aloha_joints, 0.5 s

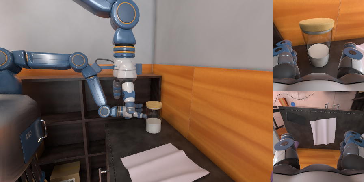R joints -7 36 -16 83 -12 61 -91, 539 -259 321, 0 0 -100, 0 100 0, 115, tips 0 -72 116, 15 70 117, -15 70 117. L joints 4 82 -3 80 -12 -67 77, 706 98 130, 99 -14 -6, -14 -99 0, 115, tips 0 72 116, 15 -71 117, -15 -71 117. Torso joints 85. Camera 468 -641 429, 26 94 -22, 96 -27 0
[0.075, 1.440, -0.047, 1.391, -0.214, -1.168, 1.336, 1.00, 0.000, 0.072, 0.116, 0.015, -0.071, 0.117, -0.015, -0.071, 0.117, -0.114, 0.627, -0.286, 1.441, -0.209, 1.061, -1.588, 1.00, 0.000, -0.072, 0.116, 0.015, 0.070, 0.117, -0.015, 0.070, 0.117, 0.085]

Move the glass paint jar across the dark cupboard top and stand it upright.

[0.079, 1.625, -0.037, 0.959, -0.243, -0.936, 1.388, 0.91, 0.000, 0.064, 0.116, 0.015, -0.062, 0.118, -0.015, -0.062, 0.118, -0.114, 0.627, -0.286, 1.440, -0.208, 1.062, -1.588, 1.00, 0.000, -0.072, 0.116, 0.015, 0.070, 0.117, -0.015, 0.070, 0.117, 0.085]
